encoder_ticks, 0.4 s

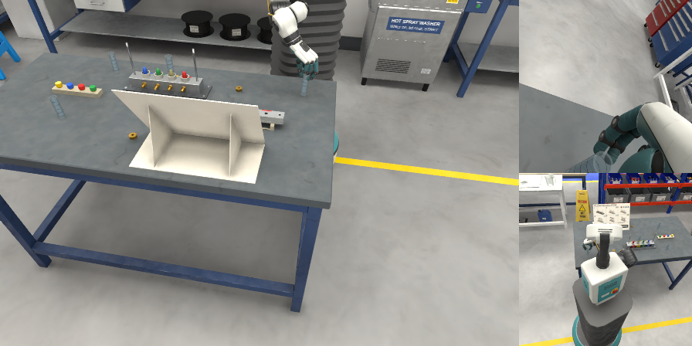R joints 24 0 94 28 -92 -43, 522 -151 942, 0 0 -100, 64 77 0, 19, tips 15 30 124, 24 65 125, 6 63 124, -10 40 62, -21 40 56. Torso joints 448. Base. Camera 1728 -549 1663, -69 12 -71, 17 99 1
2318,2052,3118,2364,1003,1559,19,15,30,124,24,65,125,6,63,124,-10,40,62,-21,40,56,448,0,0,2048

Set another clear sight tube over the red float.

2330,2053,3140,2365,973,1575,4,16,39,122,23,59,123,6,60,123,-10,41,58,-21,40,53,448,0,0,2048
